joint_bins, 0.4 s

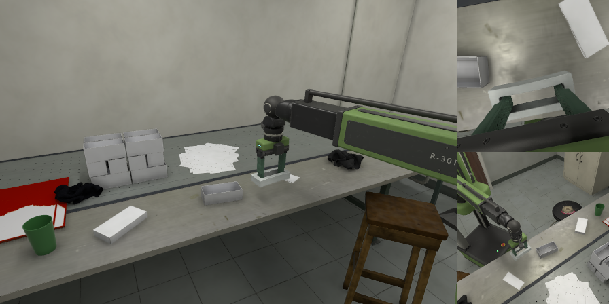R joints 13 134 0 -90 8, 685 -151 85, -1 -1 -100, -37 -93 1, 78. Torso joints 540. Camera 228 643 560, 59 -71 -39, -77 -64 0

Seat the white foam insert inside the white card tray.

106 173 129 129 173 182 128
